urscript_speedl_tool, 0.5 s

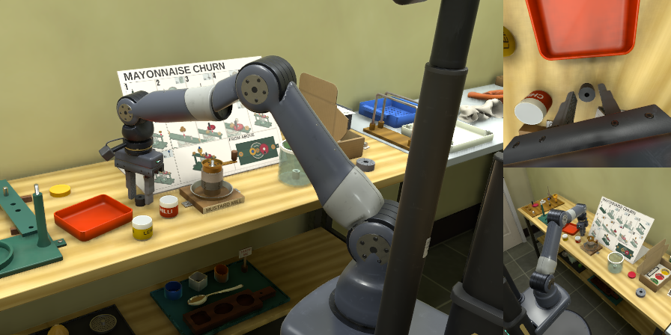R -240 603 1124, 0 100 0, -88 0 47, 41. Camera 625, 2 42 91, 100 -5 0

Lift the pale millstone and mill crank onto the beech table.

speedl(in_tool([-0.001, 0.000, -0.031, 0.00, 0.00, 0.00]), a=5)
rq_move(152)
